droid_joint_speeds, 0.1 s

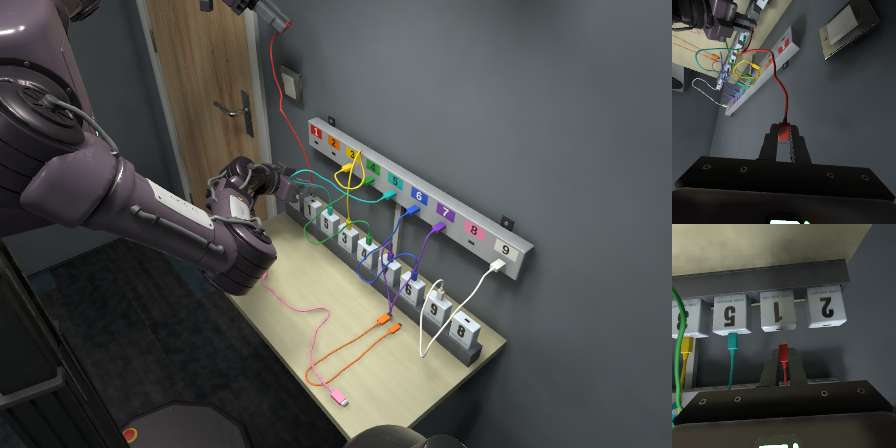R joints 41 4 -94 76 36 -57 -127, 540 140 137, 84 19 -51, -22 98 0, 11. L joints 63 75 -34 116 -71 5 86, 541 255 488, 61 -45 -66, 65 75 10, 15. Torso joints 947. Base. Camera 174 -732 796, 35 69 -63, 89 -45 0

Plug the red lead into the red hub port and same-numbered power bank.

[0.00, 0.05, -0.01, 0.05, 0.01, 0.00, 0.00, 1.00, 0.02, -0.04, -0.01, 0.03, -0.02, -0.04, 0.04, 1.00, 0.000, 0.000, 0.000, 0.00]
